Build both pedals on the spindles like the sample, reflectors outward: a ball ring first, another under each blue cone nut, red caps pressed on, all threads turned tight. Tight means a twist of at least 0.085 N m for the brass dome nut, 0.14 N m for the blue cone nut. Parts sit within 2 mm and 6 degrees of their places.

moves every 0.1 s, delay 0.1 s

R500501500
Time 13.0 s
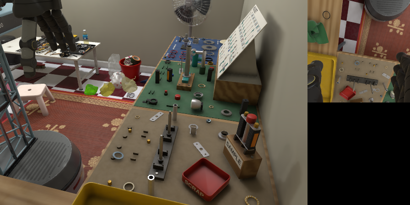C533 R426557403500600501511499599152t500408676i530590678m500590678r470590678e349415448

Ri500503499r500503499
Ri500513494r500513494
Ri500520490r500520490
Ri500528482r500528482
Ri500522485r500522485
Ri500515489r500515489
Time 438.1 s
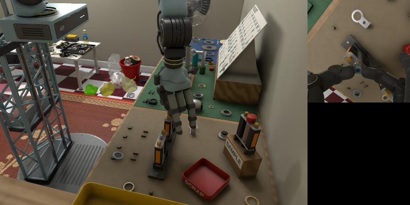C533 R513616421499600501546501411012t500480658i530594677m500515660r470604673e492462496

R500503500500455499500t500498500m500501500e492486481
R500502500500453499500m500501500
R500502501500452500500t500497500i500504498m500504500r500502499
R500502501500451500500t500496500m500505500e489487479
R500501500500451499500t500502500i500524485m500501500r500512492
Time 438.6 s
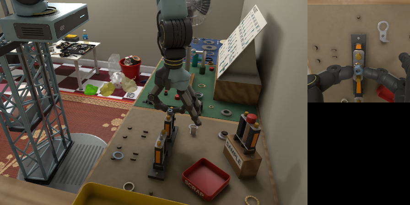C533 R513616422499600500598501478018t500477658i530596676m500519660r470605672e488456486

R499501500500450499500t500506500i500528481m500501500r500519485
R499501500500449500500e488488477
R500502501500462500500t500501500m500499500
Rt500500499i500501499m500497499r500506495
R500501500500511500500t500501498i500495505m500495498r500501499
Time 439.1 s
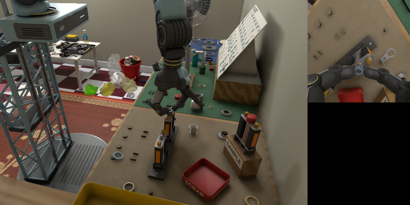C533 R513617422500600500584500555017t500480658i530624657m500520660r470620661e482450475

R500502500500535500500i500493506r500498502
R500502500500547500500t500503499i500492506r500496503e512511526
R500501500500550500500i500494504r500495504
R500501500500549500500i500494505r500496503
R500502499500548500500i500494504r500495503e511513523
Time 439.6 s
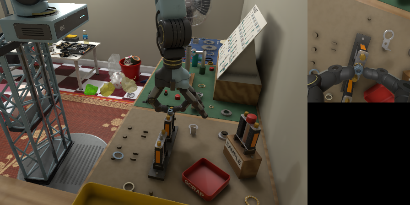C533 R513616422500600500600500499014t500480657i530615665m500518658r470617663e486454483

R500502499500547500500i500494504r500496503
R500502500500547500500i500499500m500497500r500496503
R500502500500547500500i500498501r500495503e509514521
R500502499500546500500r500498501
R500502500500523500500t500501500i500499501m500499500r500501500
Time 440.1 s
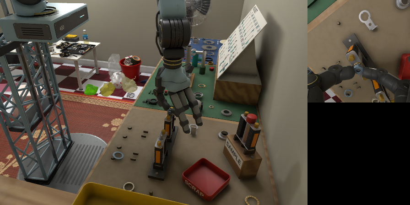C533 R513616422500600500563500422014t500480657i530610668m500517659r470611668e491460494

R500503500500487500500t500500499m500501500r500504498e498497497
R500503500500462500500t500499500
R501502500500454500500m500502500
R500501499500453500500t500498501e491487481
R500501499500452500500t500498500m500502499r500501499
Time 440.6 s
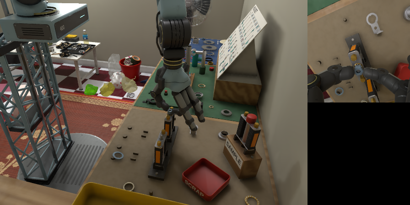C533 R513617422500600500578500437016t500479657i530609669m500519659r470613667e490459491

R500502501500452500500m500501500
R500501500500452500500t500501500i500516488m500501501r500512490e489487479
R499501500500451500500t500501501m500497502
R500500501500450500500
R500501500500460500500m500496500e491490482
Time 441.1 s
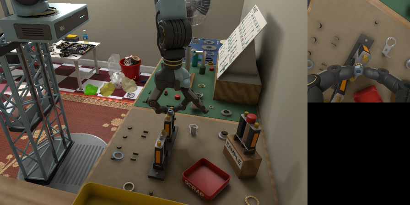C533 R513617422500600500595500530018t500478658i530622659m500519660r470622659e485452480

R500501500500480500500t500501499m500499499
R500502501500505500500t500502499i500499501m500496498r500499501
R500501500500530500500t500504498i500495504m500494497r500494505
R500501499500545500500t500505498i500492507m500493497r500490508e510510524
R500501499500550500500i500492506
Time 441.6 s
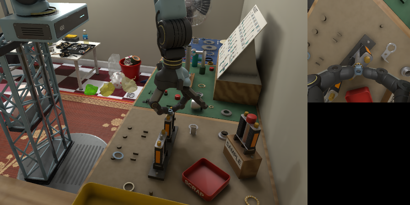C533 R513617422500600500595500530014t500480657i530621660m500517659r470621660e484451477

R500502500500549500500t500503499i500492506m500497499r500492506
R500502500500548500500r500492506e511513524
R500502499500547500500i500494504
R500502500500547500500r500497502
R499502499500546500500e509514521
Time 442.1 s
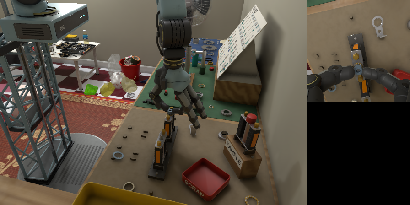C533 R513616422500600500588500452013t500480657i530612667m500517659r470610668e489458489

R499502499500545500500i500497502r500501499
R500502500500531500500t500501499i500499501m500498499r500501500
R500502500500498500500t500501500i500501500m500499500r500500501
R501502500500468500500t500499500m500501500e495492490
R501502500500455500500i500501499
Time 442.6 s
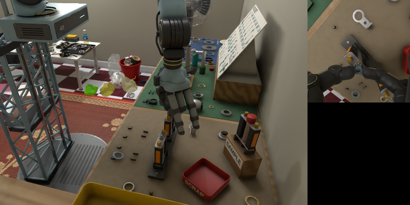C533 R513616421500600500555500417013t500480657i530610669m500517659r470611668e492462496

R500503500500453500500t500498500m500502500
R500502500500453500500t500498500e491486481
R499501500500452500500t500497500m500503500
R500501501500452500500
R500501500500451500500t500504501i500515489m500501501r500518486e489487479
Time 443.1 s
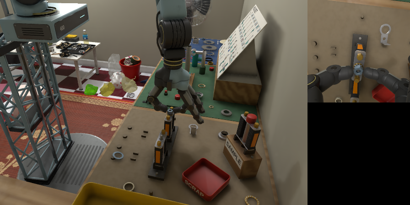C533 R513617422500600500599500489019t500477657i530610668m500520659r470607671e488455486

R500501500500451500500t500506501
R500501501500455500500m500500501
R500501500500472500500t500501499m500499499
R501501500t500501498i500500499m500496498r500499500
Rt500503497i500496503m500493496r500494505
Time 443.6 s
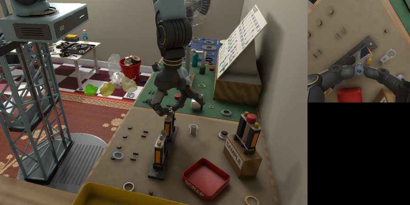C533 R513617422500600500583500556017t500480658i530623659m500520660r470624657e482450474

Rt500503498i500492506m500495498r500493506
R500501500500505500500t500503499r500492506e502501506
R500501500500523500500m500498500r500492506e506505515
R500501500500541500500
R500502500500549500500r500494504e511511525
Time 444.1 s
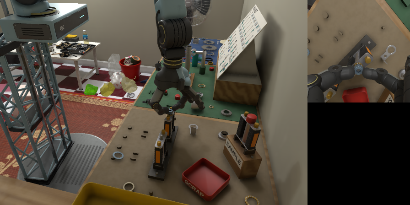C533 R513616422500600500593500537013t500480657i530609669m500517658r470614666e483451477

R500502500500550500500t500503499m500497499
R500502500500549500500r500496502
R500502500500548500500e510513524
R500502500500547500500
R500502500500546500500
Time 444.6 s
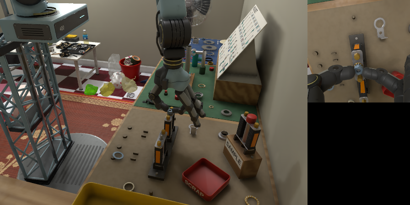C533 R513616422500600500587500450013t500481658i530609670m500517659r470608669e489457489

R499502499500545500500e509514520
R499502499500541500500i500505496r500499501
R500502500500512500500t500501500i500502499m500499500
R500502500500477500500t500499500i500501500m500501500r500500499
R500502500500458500500r500500499e493488486
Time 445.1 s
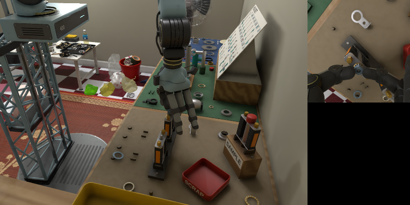C533 R513616422500600500551500414013t500481658i530609670m500517659r470607670e492463497

R500502500500454500500t500498500r500501499
R500502500500453500500m500502500r500501500
R500501500500453500500t500498500m500502500e490486481
R500501500500452500500t500498500
R500501501500451500500t500502500i500517487m500499501r500517488
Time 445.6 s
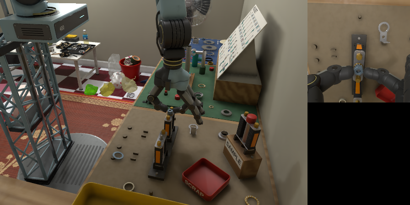C533 R513617422500600500596500473017t500479658i530608670m500519659r470608669e488456487

R499501500500451500500t500505500m500497501e489487479
R499501500500451500500m500496501
R500501501500465500500t500499500m500500501
R501501500500487500500t500500499i500501500m500498498r500500499
R501502500500514500500t500502498i500494505m500496497r500497503
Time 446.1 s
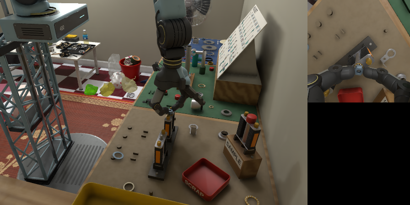C533 R513616422500600500584500555015t500480658i530624657m500519661r470624657e483450476

R501502500500536500500t500502499i500493506r500494505e509508520
R500501500500547500500t500503499m500497499r500492506
R500501500500550500500i500499501r500494505
R500502500500550500500i500501499r500499501e511513525
R500502500500548500500i500501499r500502498
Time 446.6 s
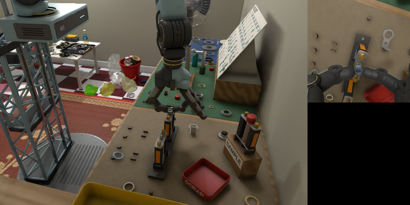C533 R513616422500600500599500488013t500480657i530615666m500517659r470613667e487454484

R500502500500547500500e510514523
R500502499500547500500i500498501
R499502499500546500500i500497502r500496502
R499502499500545500500i500496502r500495504e507512519
R499502499500522500500t500501500i500499500m500499500r500498501
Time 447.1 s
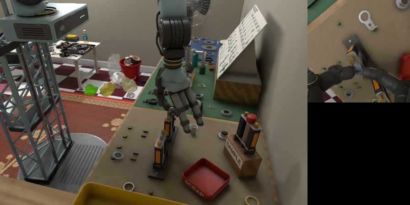C533 R513616422500600501556500417013t500480657i530613666m500517659r470613666e492461495

R500502500499486500500t500499500i500502499m500499500r500503498
R500502500500462500500m500501500
R500502500500454500500i500502499e493487484
R500502501500453500500t500498500m500502500
R501501501500453500500t500498500m500502500
